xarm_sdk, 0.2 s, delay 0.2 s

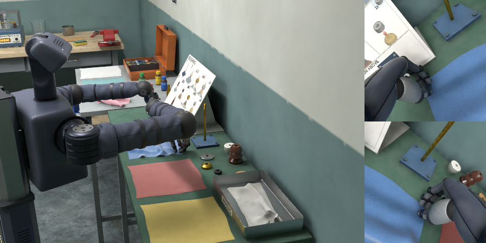R 569 9 15, -3 6 -100, 92 -38 -5, 5, tips 15 36 125, 23 56 125, 6 55 125, -10 40 66, -21 39 60. L 647 204 16, -6 -1 -100, -92 39 5, 5, tips 15 -37 125, 24 -57 126, 6 -57 125, -10 -40 66, -21 -39 59. Base. Camera -426 -1423 843, 54 76 -37, 81 -59 -2
right.set_servo_cartesian([569.0, 9.4, 15.2, -177.1, -2.4, 67.3])
right.set_gripper_position(40)
right.move_thumb(15.3, 36.0, 125.0)
right.move_index(23.4, 56.3, 125.0)
right.move_middle(6.2, 54.7, 124.7)
right.move_ring(-9.9, 40.2, 65.9)
right.move_little(-21.5, 38.9, 59.7)
left.set_servo_cartesian([646.7, 203.9, 15.6, 176.9, -2.0, -112.9])
left.set_gripper_position(43)
left.move_thumb(15.1, -37.2, 124.7)
left.move_index(23.5, -57.2, 125.5)
left.move_middle(5.8, -56.9, 125.2)
left.move_ring(-9.6, -40.2, 65.8)
left.move_little(-21.2, -39.1, 59.4)
base.move(0.0, 0.0, 0.0)

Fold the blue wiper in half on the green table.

right.set_servo_cartesian([583.4, 2.8, 11.2, -177.0, -2.3, 67.1])
right.set_gripper_position(81)
right.move_thumb(15.3, 37.2, 124.5)
right.move_index(24.0, 60.6, 126.0)
right.move_middle(6.1, 63.0, 127.7)
right.move_ring(-10.4, 39.8, 65.7)
right.move_little(-21.2, 38.9, 59.8)
left.set_servo_cartesian([658.4, 200.1, 10.2, 176.9, -2.1, -112.9])
left.set_gripper_position(100)
left.move_thumb(15.1, -36.7, 123.7)
left.move_index(24.5, -63.3, 127.1)
left.move_middle(6.8, -62.8, 127.1)
left.move_ring(-9.7, -39.9, 65.0)
left.move_little(-21.4, -39.1, 59.0)
base.move(-0.1, 0.0, 0.0)
